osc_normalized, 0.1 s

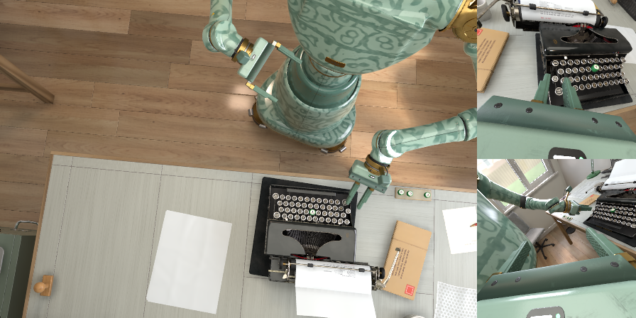R 275 -112 282, 12 96 -26, 95 -19 -27, 110. L 484 215 100, 82 -3 -58, -4 -100 0, 25. Base. Camera 709 -72 1384, -16 -7 -98, -38 92 0

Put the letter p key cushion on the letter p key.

[0.000, 0.000, 0.000, 0.000, 0.000, 0.000, -1.00, -0.068, 0.119, -0.022, -0.002, 0.001, 0.052, 0.49, 0.000, 0.000, 0.000]
